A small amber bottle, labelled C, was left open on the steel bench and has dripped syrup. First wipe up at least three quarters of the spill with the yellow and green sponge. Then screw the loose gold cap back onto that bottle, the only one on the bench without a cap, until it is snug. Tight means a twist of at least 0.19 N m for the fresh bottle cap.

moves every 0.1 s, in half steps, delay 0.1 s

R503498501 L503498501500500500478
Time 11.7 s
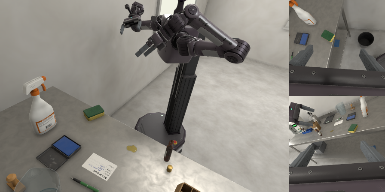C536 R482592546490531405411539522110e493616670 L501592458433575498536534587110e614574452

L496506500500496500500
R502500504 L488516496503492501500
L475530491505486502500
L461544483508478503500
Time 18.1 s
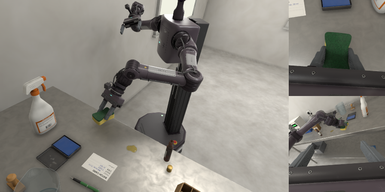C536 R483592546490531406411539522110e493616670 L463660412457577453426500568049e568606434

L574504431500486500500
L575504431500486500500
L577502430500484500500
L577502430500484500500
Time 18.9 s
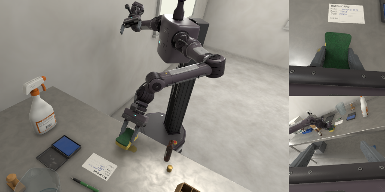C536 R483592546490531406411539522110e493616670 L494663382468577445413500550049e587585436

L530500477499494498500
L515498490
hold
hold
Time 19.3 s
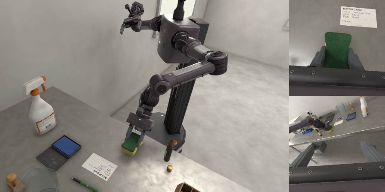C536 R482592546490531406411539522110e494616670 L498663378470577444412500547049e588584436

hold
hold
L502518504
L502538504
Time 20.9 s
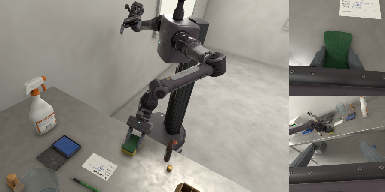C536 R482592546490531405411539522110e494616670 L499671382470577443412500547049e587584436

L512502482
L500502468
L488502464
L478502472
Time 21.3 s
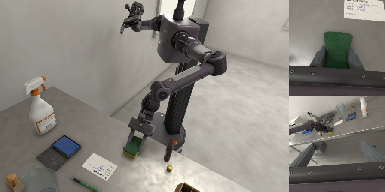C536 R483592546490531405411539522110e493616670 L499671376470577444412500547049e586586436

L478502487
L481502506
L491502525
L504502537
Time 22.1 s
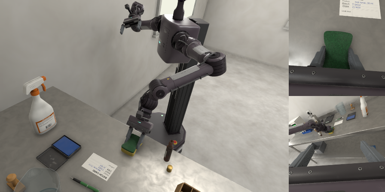C536 R482592546490531405411539522110e494616670 L499671382470577443412500547049e587584436

L511502480
L502500469
L499486477
L498468494
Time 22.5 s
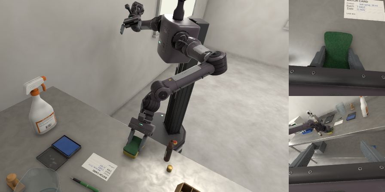C536 R482592546490531406411539522110e493616670 L500670377470577444412500547049e587584436

L490444513500502500500e510496504
L475434529500506500500
L453452549498510501500
L434482566500512500500
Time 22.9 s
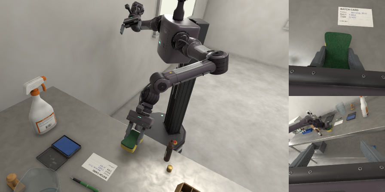C536 R483592546490531406411539522110e493616670 L494659383467577445414500551049e588584436

L424498572500514500500
L424502572500516500500
L425502576500516500500
L426500578501514502500
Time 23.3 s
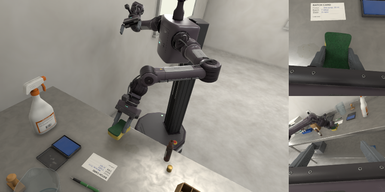C536 R482592546490531406411539522110e493616670 L477659399462577449421500561049e579596434

L426500578501514502500
L425502576500516500500
L424502574500516500500
L426502573500514500500
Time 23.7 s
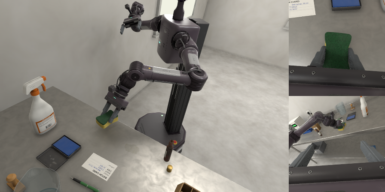C536 R482592546490531406411539522110e493616670 L460660415456577454428500569049e565609435

L429502574500514500500
L434506570498514501500
L448522553498512501500
L467536535500508500500
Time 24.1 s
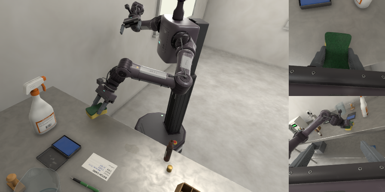C536 R482592546490531406411539522110e493616670 L445663429452577459435501576049e552617439

L486538519
L499532507
L503518501
hold
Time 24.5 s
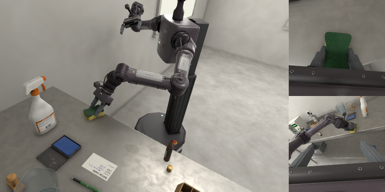C536 R483592546490531406411539522110e493616670 L443669431451577460437500577049e552619440

hold
hold
L503500501500500500531
hold
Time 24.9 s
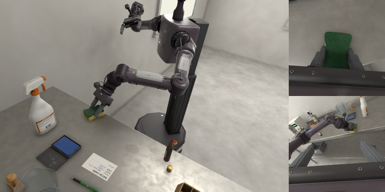C536 R482592546490531406411539522110e493616670 L443670431451577460437500577049e552619440

hold
hold
hold
hold
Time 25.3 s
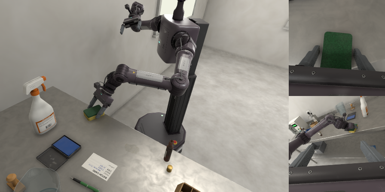C536 R482592546490531406411539522110e493616670 L443670431451577460437500577080e552619440

L503494501
L506480504
L512462508500500500460
L527444508500502500460e509478490
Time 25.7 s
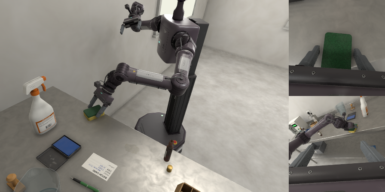C536 R482592546490531406411539522110e493616670 L444666432451577460437500577080e552618440

L545434503501504502460e528468484
L569450483501508502500e566456477
L590474466500510500462e600436475
L599486456500512500500
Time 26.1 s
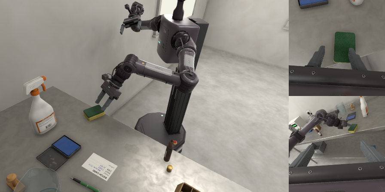C536 R482592546490531405411539522110e493616670 L458656429448577462441500581041e567607435

L596488455500514500500
L595488457500514500500
L596490459498514501500
L595488457499514503500e577384546
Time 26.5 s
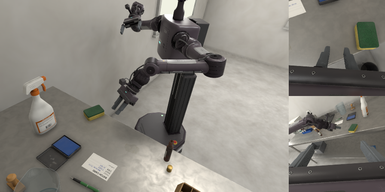C536 R483592546490531406411539522110e493616670 L479654419444577467450500586032e590579438

L597488456501514502500e567410553
L596488455501514502500
L596490455498514501500
L596490455498514501500
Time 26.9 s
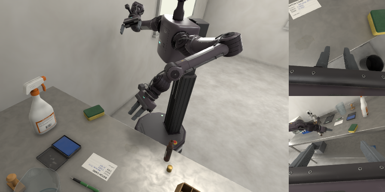C536 R483592546490531405411539522110e493616670 L500652409441576474459500591032e604562450

L597490456500514500500
L595488457501514502500
L595490457501514502500
L596490459500514500500
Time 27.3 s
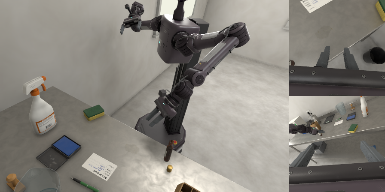C536 R483592546490531405411539522110e493616670 L521650399437575481469499595032e610556458

L597490456498512501500
L593492453498512501500
L590496451500514500500
L579502440500516500500
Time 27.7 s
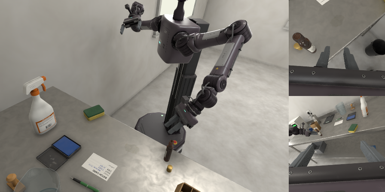C536 R483592546490531405411539522110e493616670 L542649388435575487479500598032e613555460

L565510426500516500500
L543520414501516502500
L521528409499516503500
L500532414498512501500
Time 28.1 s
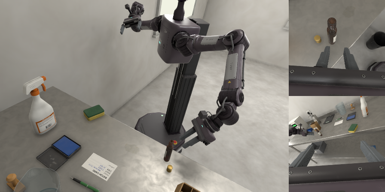C536 R483592546490531406411539522110e493616670 L552653369433574495492499600032e607568449

L485528426497508499500
L481520447498506501500
L486512467
L494504485
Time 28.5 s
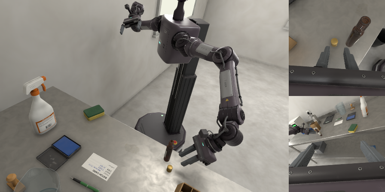C536 R482592546490531406411539522110e494616670 L548659356433574499498500600032e597581440

hold
L503498501499500498500
hold
hold
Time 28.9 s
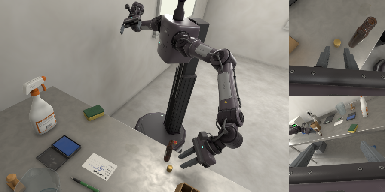C536 R483592546490531406411539522110e493616670 L548659356433575499498500600032e596582439

L491508504
L480518504
L474528504
L469532504
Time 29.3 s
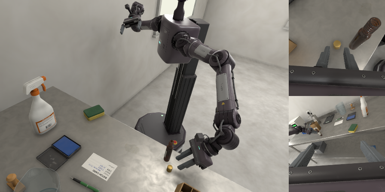C536 R482592546490531406411539522110e493616670 L544663356433575499498500600032e594584438

L473530502
L477526503
L482520503
L486516502
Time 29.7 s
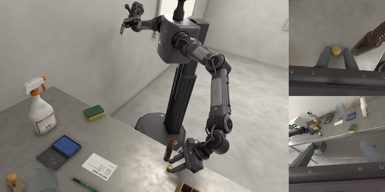C536 R482592546490531406411539522110e493616670 L539670356433575499498500600032e591588437

hold
L499500503
L503496503498500501468
L502498504
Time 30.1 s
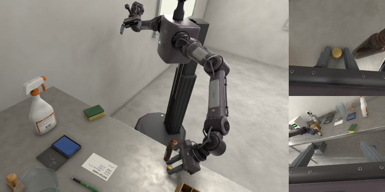C536 R482592546490531406411539522110e493616670 L538671356433575498498500600032e590589436

hold
hold
L501496502
hold
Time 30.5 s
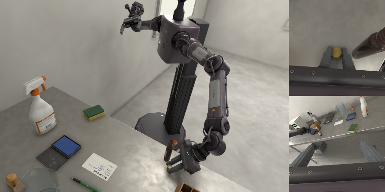C536 R482592546490531406411539522110e493616670 L537671356433574498498500600021e590589436

L503494503
L508482503
L514466503
L523444504500496500500
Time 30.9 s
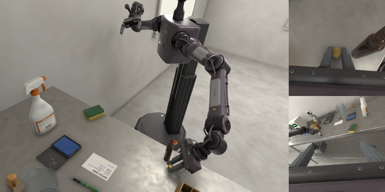C536 R482592546490531406411539522110e493616670 L539667356433574498498501600021e591587437

L528426506502492499500
L532420509501482502500
L531426513501472502500e552438537
L529432514500468500500e552442544
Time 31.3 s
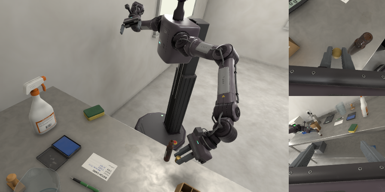C536 R482592546490531406411539522110e494616670 L545652357434574489484500599021e601573443

L526438515500468500500
L516448519500466500500
L510458524500466500500
L499468530500466500500
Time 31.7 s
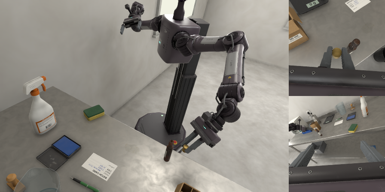C536 R483592546490531406411539522110e494616670 L549640361439574473459500591021e610562454

L494476537500466500500
L487482542500466500500
L483486544500468500500
L485488543500470500500
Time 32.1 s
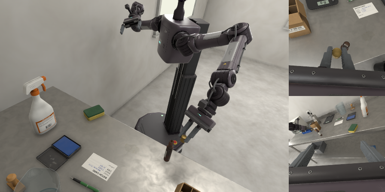C536 R482592546490531406411539522110e493616670 L546636369448574458437500578021e615556463

L487490538500474500500
L492492527500482500500
L495496519500488500500
L497496510501494502500
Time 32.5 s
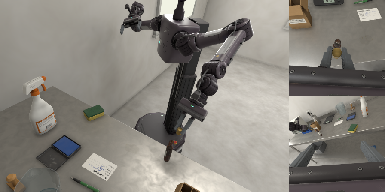C536 R482592546490531406411539522110e493616670 L544635375455574450426500567021e617553466

hold
L503498501500500500500
hold
L500498500498500501500
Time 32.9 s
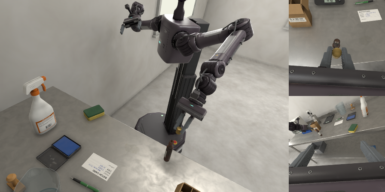C536 R483592546490531406411539522110e493616670 L544635375456574450425500566021e617553466

L490502491489500509500
L484508481478500520500
L481514480473500524500
L484514483471500525500
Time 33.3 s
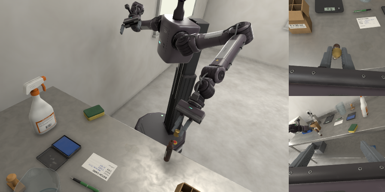C536 R482592546490531406411539522110e493616670 L540637372448561441425500566021e620559465

L488510487475500523500
L490506491480500519500
L493502492487500510500
L493500494
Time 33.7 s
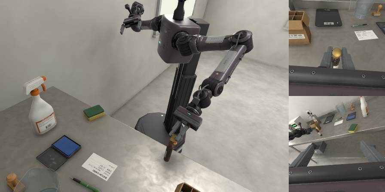C536 R483592546490531406411539522110e493616670 L538639369440544433425500566021e622567462

L496500495503500497500
L497500499510500492500
L498500501518500486500
L499502498524500479500e480484489
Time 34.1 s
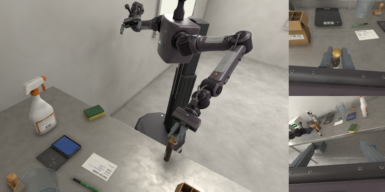C536 R482592546490531406411539522110e493616670 L537640368443552436425500566021e620565461

L499502498525500477500
L500502500523500478500
L502504504521500483500
L502504504516500487500
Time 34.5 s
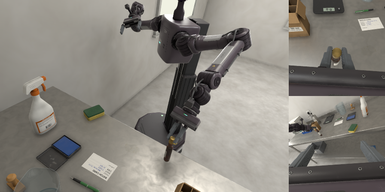C536 R482592546490531406411539522110e493616670 L536641367453571448425500567021e614562457

L503502503
L504500505
L502498506500500500500
hold
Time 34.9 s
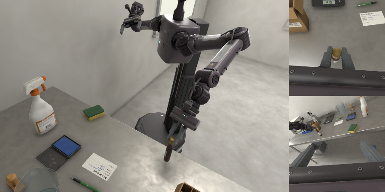C536 R483592546490531406411539522110e493616670 L537642368455574450425500567021e613561457

L501498502
hold
L502500504
L502504504
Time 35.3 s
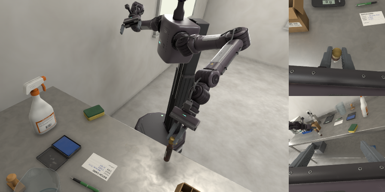C536 R482592546490531406411539522110e493616670 L537642368456574450425500567021e613561457

L501508502
L501510502
L503510503
L503508503
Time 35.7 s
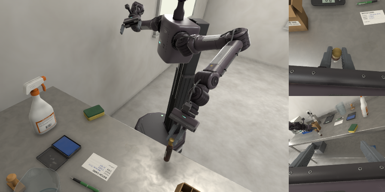C536 R482592546490531406411539522110e493616670 L537644367455574450425500567021e612562456

L502504504500500500533
L501502502
hold
hold
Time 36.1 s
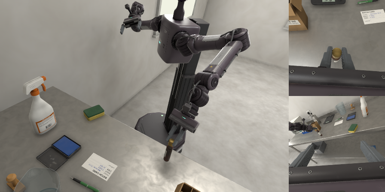C536 R483592546490531405411539522110e493616670 L537645368455574450425500567021e612562455

hold
hold
hold
hold
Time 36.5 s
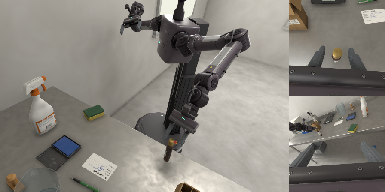C536 R482592546490531406411539522110e493616670 L537646367456575450425500567054e612562455

hold
L502500504495498504500
L503506501490496506500
L503512501485496510500
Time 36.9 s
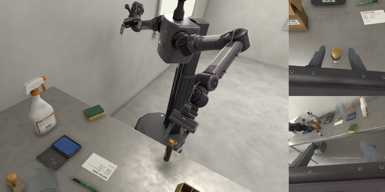C536 R482592546490531406411539522110e493616670 L537646367455572447424501565054e613563456

L503518501480494515500
L502520499477492518500
L500522500473492519500
L498524501473492519500
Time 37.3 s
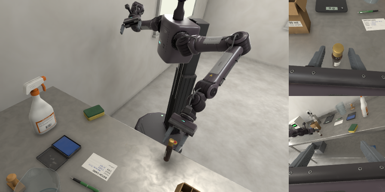C536 R483592546490531406411539522110e493616670 L537651367450555434421501561054e616567456

L497524499473492519500
L498522496473492519500
L498522496473492519500
L498520496475492519500
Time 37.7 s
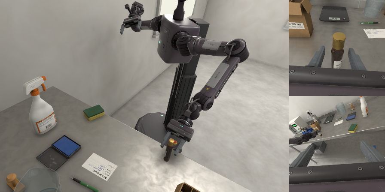C536 R482592546490531406411539522110e493616670 L536657366448533422417501556054e613576450

L499516498478494515500
L499510498484496513500
L500504500489496509500e480526482
L501500502
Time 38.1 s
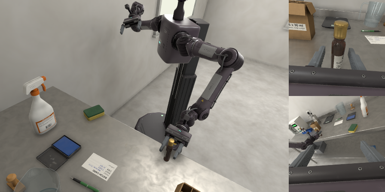C536 R482592546490531406411539522110e494616670 L536660365449519416415500552054e606583444

hold
hold
hold
L499498503498500501460
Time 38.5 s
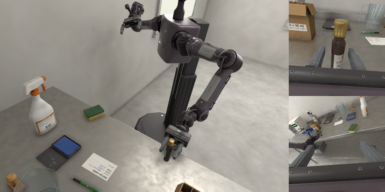C536 R482592546490531406411539522110e494616670 L536660365449518416415500552054e606583444

L501498502498500501460
L501498502500500500460
hold
L502496504500500500462
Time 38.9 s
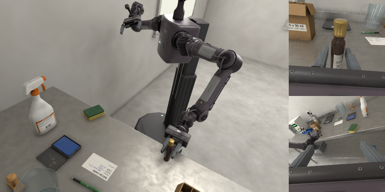C536 R482592546490531406411539522110e494616670 L535660365449517416415500552027e606584444

hold
R501500502500500500460 L501494502
R497504499504500500460 L502480506
R493510494513500499460 L503462512500502500500
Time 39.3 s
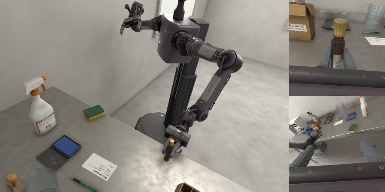C536 R482592545490533406411539523103e493615669 L535659365449517416415500552026e607583445

R488516486521500498460 L492448533500510500500
R485522478527500498460 L478444558500518500500
R481528475533500495472e438444437 L461464580500526500500e522476523
R481530473535500496500e445428438 L448486595498532501500e508490510
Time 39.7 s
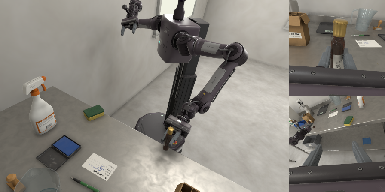C536 R478597541492551414411536530070e480607658 L531649377439518423422500562026e613576451

R479528474535500496500e454422439 L442496601499536503500e501494502
R479526474535500496500e462424438 L442498601501536502500
R481526475536500498500e471422434 L443498603500536500500
R479526476536500498500e478422431 L443500605500536500500
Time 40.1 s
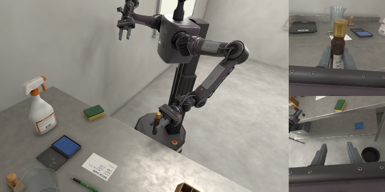C536 R473604534494573432412528538047e472590644 L518649399421518442441500581026e613574451

R479526476535500496500e486426428 L446500606500536500500
R479526476535500496500e495420429 L446500606500536500500
R479526476535500496500e505414427 L443500605501536502500
R479524476535502496500e513416421 L445500604500536500500
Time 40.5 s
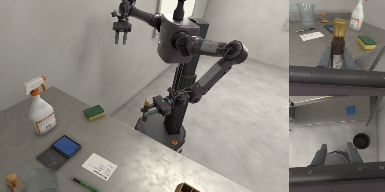C536 R468610528496589454413520545047e471572629 L505649422408518465464500593026e610575449

R482524477536500498500e523420413 L448500605500536500500
R480524478536500498500e533424405 L448498605500536500500
R480524478535500496500e542432397 L448498605500536500500
R480524478533500497500e554442388 L450500605500536500500
